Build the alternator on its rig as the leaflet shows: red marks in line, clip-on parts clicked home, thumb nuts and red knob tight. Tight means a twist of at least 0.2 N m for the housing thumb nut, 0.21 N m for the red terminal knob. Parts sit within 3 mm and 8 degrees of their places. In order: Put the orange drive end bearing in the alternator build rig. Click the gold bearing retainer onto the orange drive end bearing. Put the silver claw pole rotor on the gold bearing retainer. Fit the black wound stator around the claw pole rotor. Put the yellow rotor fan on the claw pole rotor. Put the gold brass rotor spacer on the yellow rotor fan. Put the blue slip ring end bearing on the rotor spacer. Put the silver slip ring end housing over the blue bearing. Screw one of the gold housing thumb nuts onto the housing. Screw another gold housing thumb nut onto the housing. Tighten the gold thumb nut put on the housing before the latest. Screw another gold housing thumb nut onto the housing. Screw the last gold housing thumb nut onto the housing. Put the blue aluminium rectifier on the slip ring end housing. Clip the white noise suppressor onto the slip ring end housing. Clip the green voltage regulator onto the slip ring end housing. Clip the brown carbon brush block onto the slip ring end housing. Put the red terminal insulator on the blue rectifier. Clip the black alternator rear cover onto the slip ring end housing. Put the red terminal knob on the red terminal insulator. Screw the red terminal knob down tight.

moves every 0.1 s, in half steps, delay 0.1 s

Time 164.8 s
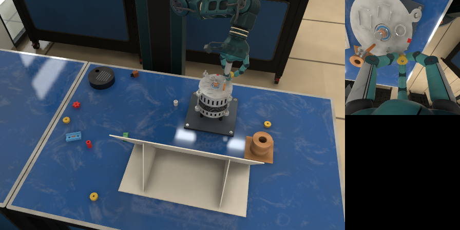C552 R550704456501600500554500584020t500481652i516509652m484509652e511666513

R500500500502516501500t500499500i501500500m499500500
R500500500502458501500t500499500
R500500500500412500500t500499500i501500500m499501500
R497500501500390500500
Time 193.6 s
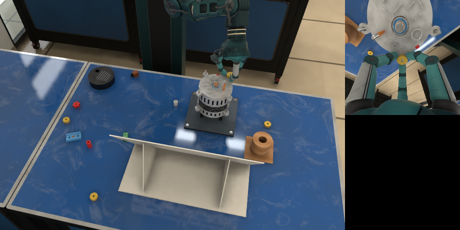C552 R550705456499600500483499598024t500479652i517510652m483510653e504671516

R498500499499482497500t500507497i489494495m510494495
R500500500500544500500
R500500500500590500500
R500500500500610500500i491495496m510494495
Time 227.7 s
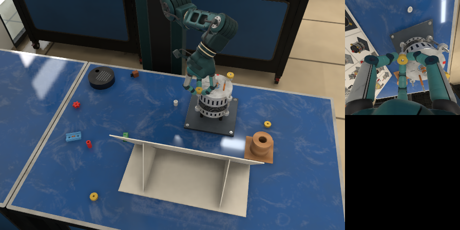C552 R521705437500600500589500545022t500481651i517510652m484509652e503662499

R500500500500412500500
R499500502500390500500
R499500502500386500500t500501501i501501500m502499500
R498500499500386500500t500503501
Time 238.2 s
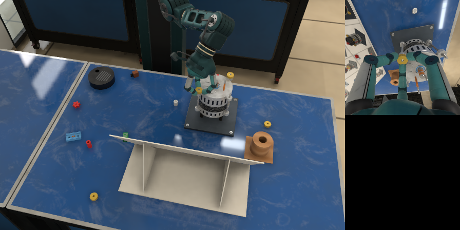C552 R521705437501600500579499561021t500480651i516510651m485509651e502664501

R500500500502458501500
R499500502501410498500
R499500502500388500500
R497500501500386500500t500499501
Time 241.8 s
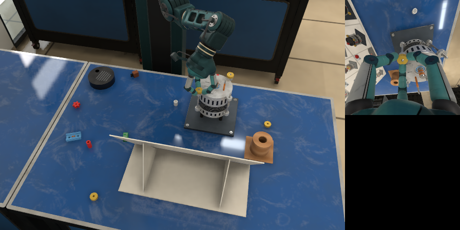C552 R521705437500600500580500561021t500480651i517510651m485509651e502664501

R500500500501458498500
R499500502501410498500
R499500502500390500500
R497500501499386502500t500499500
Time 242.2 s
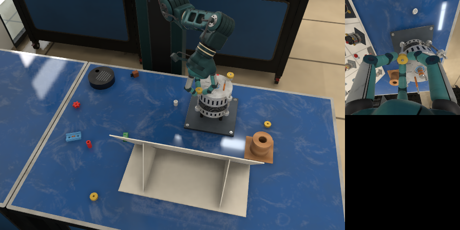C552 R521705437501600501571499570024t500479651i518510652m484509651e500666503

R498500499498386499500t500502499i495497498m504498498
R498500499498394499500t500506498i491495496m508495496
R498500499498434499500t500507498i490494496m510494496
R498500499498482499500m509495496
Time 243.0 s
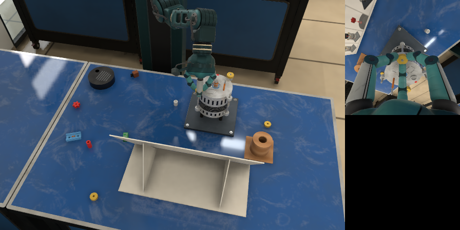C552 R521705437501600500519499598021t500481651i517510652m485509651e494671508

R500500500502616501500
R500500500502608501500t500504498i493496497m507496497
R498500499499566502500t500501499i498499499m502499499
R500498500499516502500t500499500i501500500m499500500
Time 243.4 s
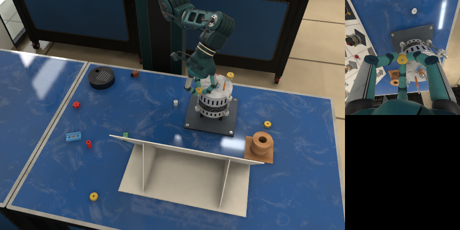C552 R521705437501600500585499553021t500481651i516509652m485509651e502664501

R500500500500458500500
R500500500503412499500
R497500501500390500500
R499500502498386499500t500499501
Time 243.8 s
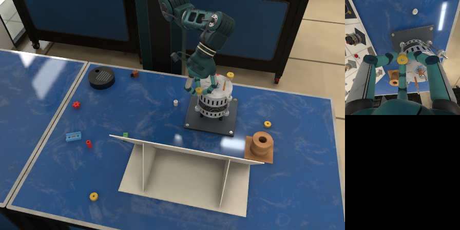C552 R521705437500600500578500562024t500479651i518510652m484509651e500666503

R500500500498386499500t500502499i495497498m504498498
R498500499500394500500t500506498i491495496m508495496
R499498497498432499500t500507497i490494495m509495496
R499500497498482499500
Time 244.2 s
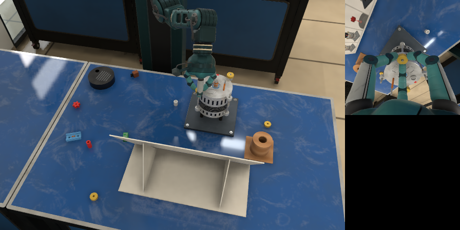C552 R521705437499600501499499600022t500480651i517510652m485509651e493671509

R498500499500542500500m509495496
R500500500500590500500
R501500498500612500500
R501500498500614500500i491495496
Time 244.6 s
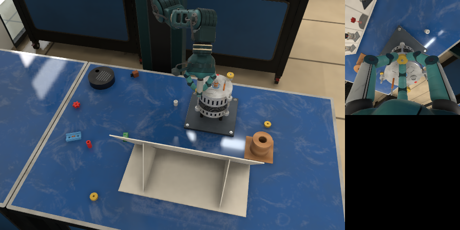C552 R521705437500600500509500600021t500480651i516509651m485509651e494671508

R498498499500614500500
R498498499499608502500
R498498499501570503500
hold
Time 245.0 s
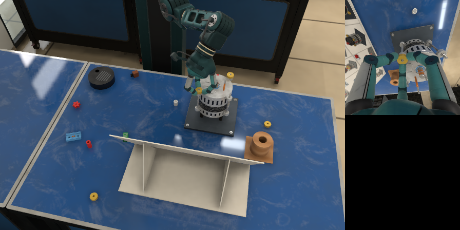C552 R521705437501600500585500553021t500480651i516509651m485509651e502664501

hold
hold
Rt500503499i495497498m504497498
R500500500500492500500t500499500i500500501m501500500
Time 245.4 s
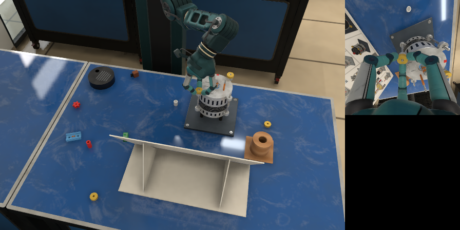C552 R521705437500600500590500543021t500480651i517510651m485509651e503662499

R500500500500452500500i501500500m499500500
R499500502501410498500
R499500502500390500500
R497500501498388499500t500499501i499499500
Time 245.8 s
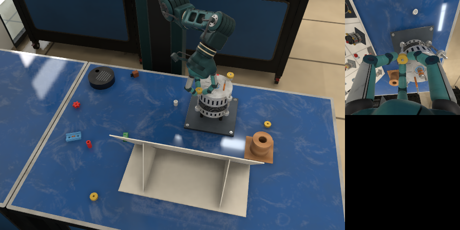C552 R521705437500600501571499570024t500479651i518511652m484509651e500666503

R497500501498386499500t500502500i494497498m504498499
R498500499498394499500t500505498i490494496m508495496
R499500497498432499500t500507497i489494495m510494495
R499500497500482500500t500505498
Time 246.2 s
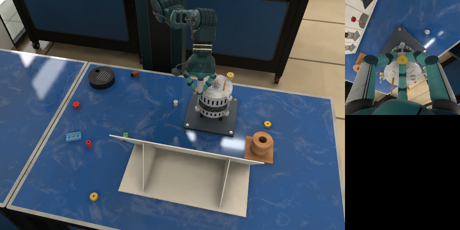C552 R521705437500600500498500600022t500480651i517510652m484509651e493671509

R501500498500544500500m509495496
R501500498501590498500
R501500498500612500500
R501500498500616500500
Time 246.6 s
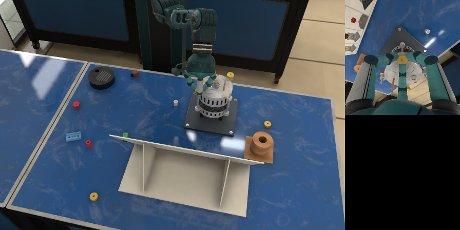C552 R521705437500600500519500598021t500480651i516509652m485509651e494671508

R501500498500616500500
R498500499499610502500t500504498i493496496m506496497
R498498499501572503500t500501499i497499499m502499499
R500498500501520503500t500499500i501500500m499500500
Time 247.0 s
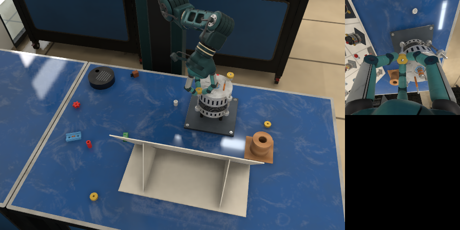C552 R521705437501600500584499554021t500480651i516509652m485509651e502664501

R500500500502458501500t500499500
R500500500500412500500
R497500501500390500500
R497500501500388500500t500497501i501500500m500500501
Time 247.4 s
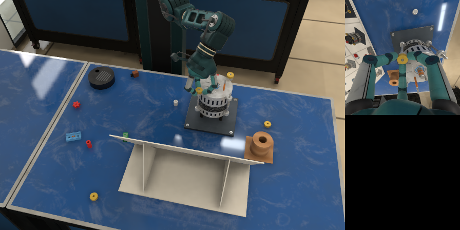C552 R521705437500600500571500570024t500479651i518510652m484509651e500666503

R497500501500388500500t500499501i497499499m501499500
R500500500498394499500t500503499i493496497m506497497
R498500499498432499500t500508497i489494495m510494495
R498500499498482499500
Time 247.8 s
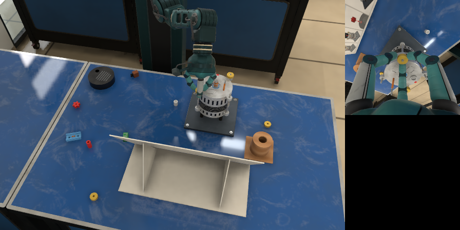C552 R521705437500600500498500600024t500478652i518510652m484509652e493671509

R498500499500542500500
R500500500501590498500
R501500498500612500500
R501500498502616501500
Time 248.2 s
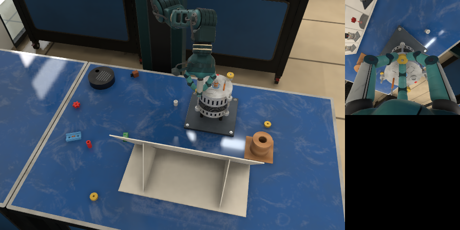C552 R521705437500600500519500598021t500480651i516510652m485509651e494671508

R500498500502614501500
R498498499499606502500t500503499i493496497m506496497
R498498499501568503500t500501500i498499499m502499499
R500498500502518501500t500499500i501500500m499500500
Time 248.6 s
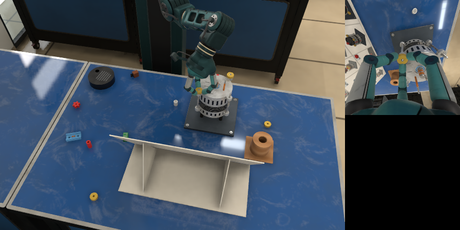C552 R521705437501600500584500554021t500480651i517510652m485509651e502664501

R499500502500458500500
R499500502500410500500
R499500502500390500500
R500500500500386500500t500498501
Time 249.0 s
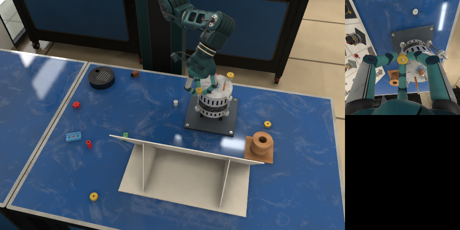C552 R521705437500600500578500562024t500479651i518510652m484509652e500666503

R498500499500386500500t500502500i495497498m504498498
R498500499498394499500t500505498i491495496m508495496
R498500499498432499500t500507497i490494495m509495495
R498500499498482499500t500505498m509495496
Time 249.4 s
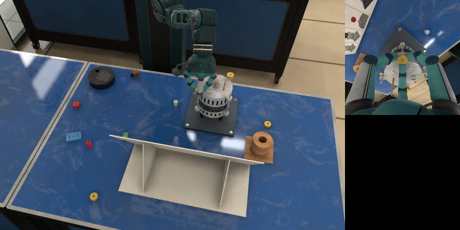C552 R521705437499600500499500600022t500480651i517510652m484509651e493671509

R499500497501542498500
R501500498501590498500
R501500498500612500500
R500500500499616502500
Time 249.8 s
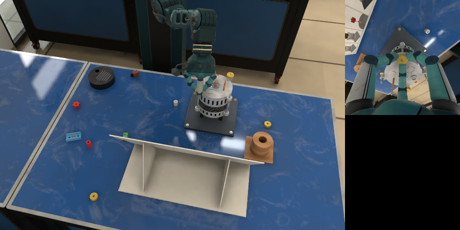C552 R521705437500600501519499598021t500481651i516510651m485509651e494670508

R500500500500614500500
R498500499500608500500
R498498499501568503500
R500498500501526503500
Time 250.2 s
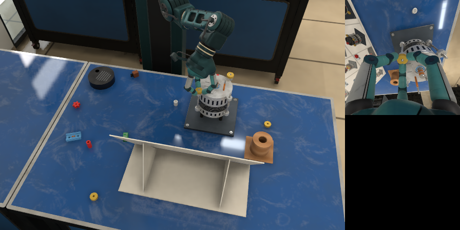C552 R521705437501600500585499553021t500480651i516510651m485509651e502664501

hold
hold
Rt500503498i493496497m506496497
R500500500500492500500t500501499i498499499m502499499
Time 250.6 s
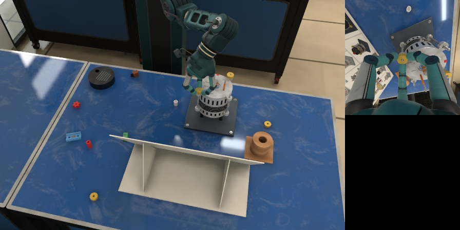C552 R521705437500600500590500543021t500480651i516510651m485509651e503662499

R500500500500452500500t500499500i501500500m499500500
R499500502501412498500
R497500501500390500500
R497500501500386500500t500498501
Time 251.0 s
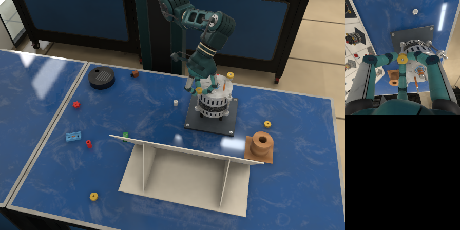C552 R521705437500600500571500570024t500479651i518510652m484509651e500666503

R498500499500386500500t500502500i496497499m504498499
R498500499498394499500t500505498i492495496m508495496
R498500499498434499500t500507498i490494496m510495496
R498500499498484499500t500505498
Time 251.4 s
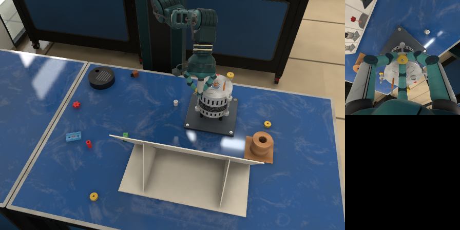C552 R521705437499600501507499600023t500479651i518510652m484509651e493671509

R498500499501542498500
R500500500501588498500
R501500498500610500500
R500500500499616502500
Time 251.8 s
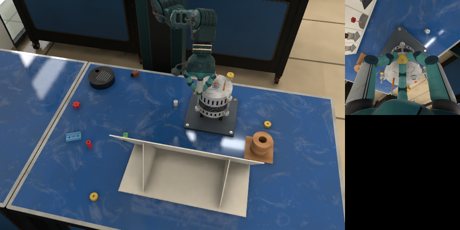C552 R521705437501600500519499598021t500481651i517510652m485509651e494671508

R500500500501614503500
R500500500502606501500t500503499i494496497m506496497
R498500499500568500500t500501499i498499499m502499499
R498498499500518500500t500499500i501500500m499500500
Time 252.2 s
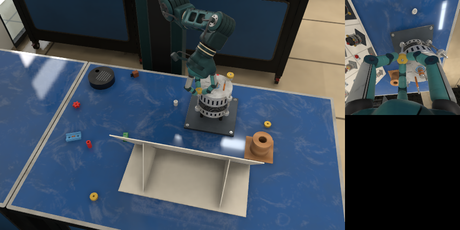C552 R521705437500600500585500553021t500480651i516510652m485509651e502664501

R500498500500458500500
R500500500500410500500
R499500502500388500500
R499500502500386500500t500499501
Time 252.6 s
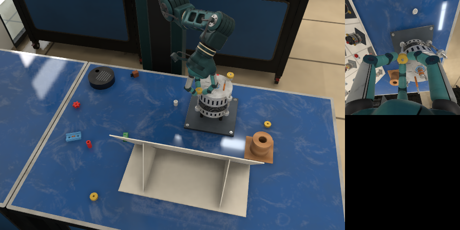C552 R521705437500600500571500570024t500479651i518511652m484509652e500666503

R498500499500386500500t500502500i495497498m504497498
R498500499498394499500t500505498i491495496m509495496
R498500499497434498500t500507497i490494495m510494495
R498500499498484499500m509495496
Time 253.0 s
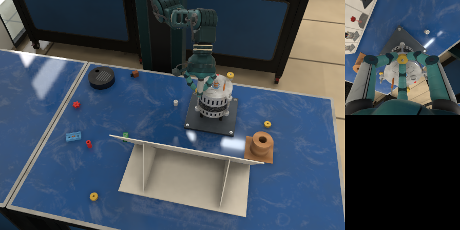C552 R521705437499600501498499600022t500480651i517510652m484509651e493671509

R499500497500542500500
R501500498500588500500
R501500498500610500500t500504498
R500500500500614500500
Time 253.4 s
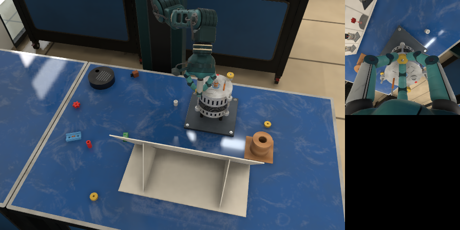C552 R521705437500600500519500598021t500481651i516510651m485509651e494671508

R500500500500616500500i491495496
R498500499500608500500t500504499i493496497m507496497
R498498499501568503500t500501499i498499499m502499499
R500498500501516503500t500499500i501500500m499500500
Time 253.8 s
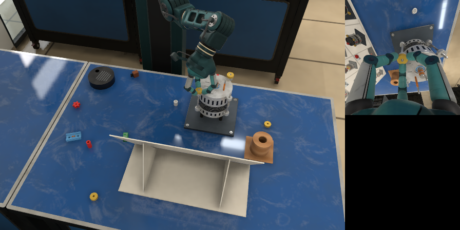C552 R521705437501600500585499553021t500480651i517510651m485509651e502664501

R500500500502456501500
R499500502501412498500
R499500502500390500500t500501500
R499500502498386499500t500498501
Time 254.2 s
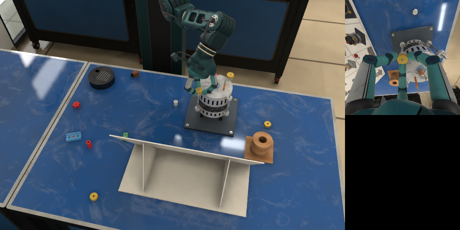C552 R521705437500600501572500570024t500479651i518510652m484509652e500666503

R498500499498386499500t500501500i496498499m504497499
R498500499498394499500t500505498i492495496m508495496
R499500497498432499500t500507497i490494495m510494495
R499500497498482499500t500505498i491495496
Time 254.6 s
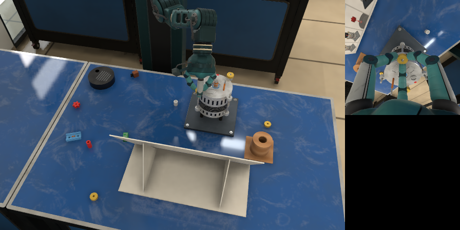C552 R521705437500600500498500600022t500480651i517510651m485509651e493671509

R498498499500542500500
R498500499501590498500
R501500498500612500500
R501500498500616500500
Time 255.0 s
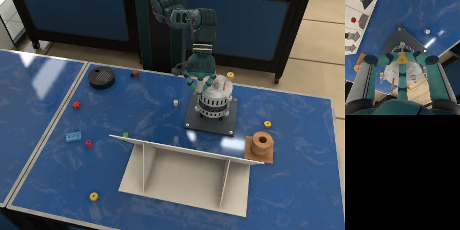C552 R521705437500600500509500600021t500480651i516509651m485509651e494671508

R498500499500614500500
R498498499502606501500m508495496
R498498499501568503500
R500498500501526503500
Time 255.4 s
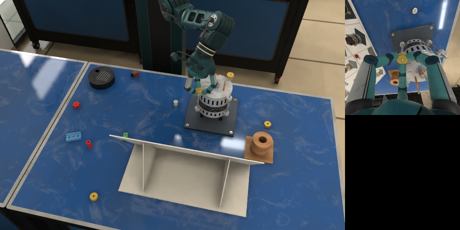C552 R521705437501600500584499554021t500480651i517510651m485509651e502664501

hold
hold
Rt500503499i494496497m506496497
R500500500500492500500t500501500i498499499m502499499
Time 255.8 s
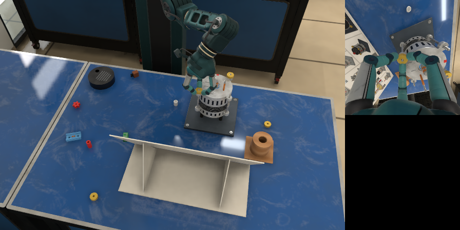C552 R521705437500600500590500543021t500480651i517510651m485509651e503662499

R500500500501454498500t500499500i501500500m499500500
R499500502501412498500
R497500501500390500500
R497500501498386499500t500499500
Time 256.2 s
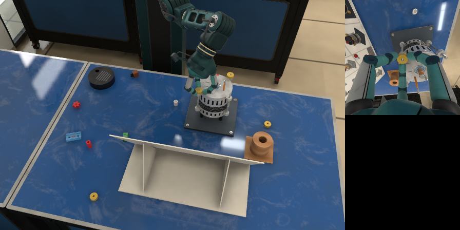C552 R521705437500600501578499562024t500479651i518510652m484509651e500666503

R497500501498386499500t500502499i496497498m504498498
R500500500498394499500t500506498i492495496m508495496
R499500497498432499500t500507498i490494496m510494496
R498500499498482499500
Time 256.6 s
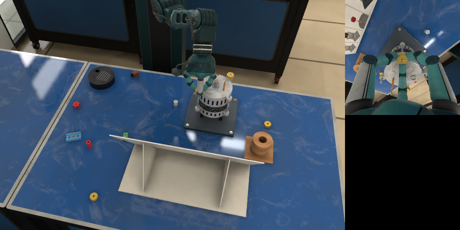C552 R521705437500600500498500600022t500480651i517510651m485509651e493671509

R498500499500542500500m509495496
R500500500501590498500
R501500498500612500500
R501500498500616500500
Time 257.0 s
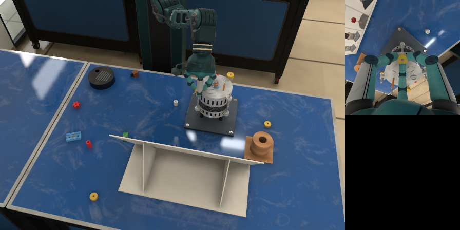C552 R521705437500600500509500600021t500481651i516510651m485509651e494671508

R500500500502614501500
R498500499502606501500
R498500499501568503500
R500500500499526502500
